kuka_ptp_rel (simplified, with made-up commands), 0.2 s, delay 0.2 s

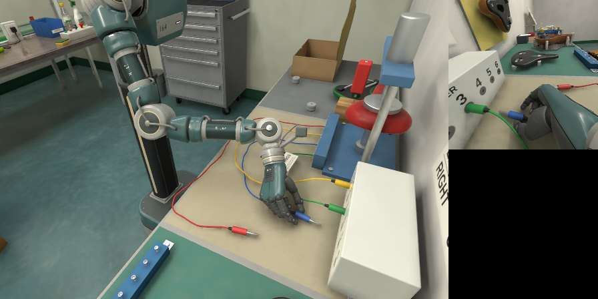R joints 28 15 -30 72 -27 -77 136, 667 -250 13, 66 -4 -75, -7 -100 0, 14, tips 16 26 124, 16 68 125, 6 44 74, -10 41 66, -21 39 59. Torso joints 728. Base. Camera 734 -684 554, -42 66 -62, 86 51 -4

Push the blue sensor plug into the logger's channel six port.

GRIP(7.6)
SET_index({index_x -0.4, index_y -1.2, index_z 0.1})
